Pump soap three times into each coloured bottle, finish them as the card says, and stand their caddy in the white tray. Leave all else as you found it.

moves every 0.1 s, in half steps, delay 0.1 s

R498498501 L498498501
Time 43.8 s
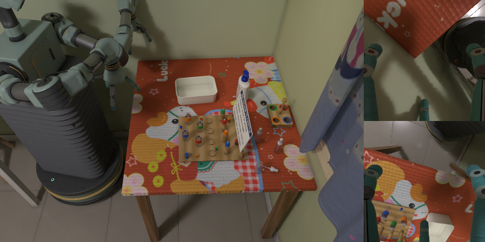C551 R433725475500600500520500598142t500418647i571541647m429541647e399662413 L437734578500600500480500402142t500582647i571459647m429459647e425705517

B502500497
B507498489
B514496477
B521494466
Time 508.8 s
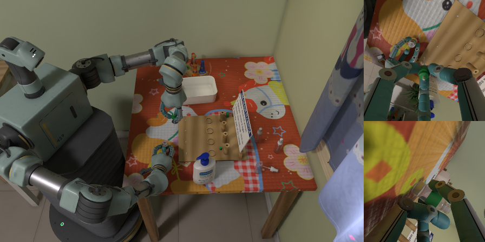C551 R480770431508540591506408540029t500529603i518506652m481507652e436703339 L492721438496600500540501592015t500515646i515492646m487493647e492691501

L454482485503376495500e506488477
L454488487501378496500
L463514488501400496500
L472546492499432498500
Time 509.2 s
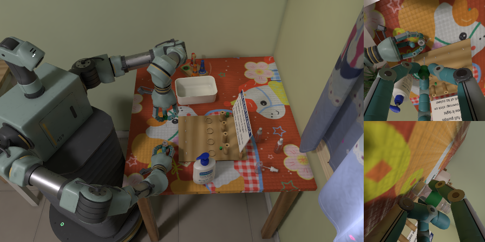C551 R480770431508540591506408540029t500529603i518506652m481507652e436703339 L483718435500600500462500592015t500515646i515492646m487493647e493690496

L484578494499466498500
L491596498500486500500
L494592500
L496574501
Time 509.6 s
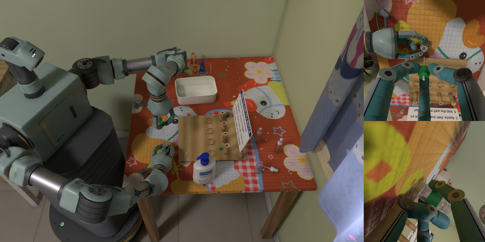C551 R480770431508540591506408540029t500529603i518506652m481507652e436703339 L481729434500600500443500582015t500515646i515492646m487493647e493699496

L498546501
L498522499
L498506499
hold
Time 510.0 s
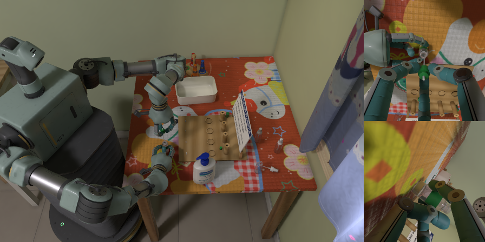C551 R480770431508540591506408540029t500529603i518506652m481507652e436703339 L481739434500600500442500582015t500516646i515492646m487493647e492707497

hold
hold
L498500499500510500500
L499504498500520500500
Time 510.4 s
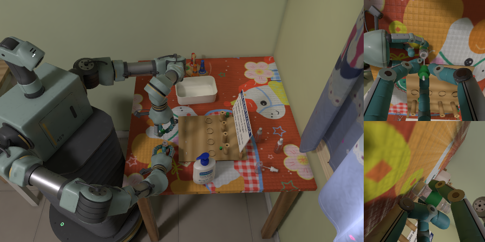C551 R480770431508540591506408540029t500529603i518506652m481507652e436703339 L480740434500600500442500582015t500516646i515492646m487493647e492707497

L501514498499528498500
L501526498499528498500
L499542498
L498556501500510500500
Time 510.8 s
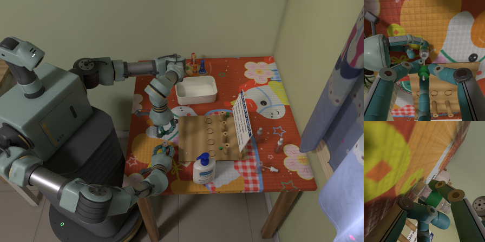C551 R480770431508540591506408540029t500529603i518506652m481507652e436703339 L481743434501600500455500589015t500515646i515492646m487493647e492709498

L498558501
L498554501
L498540499
L498528499
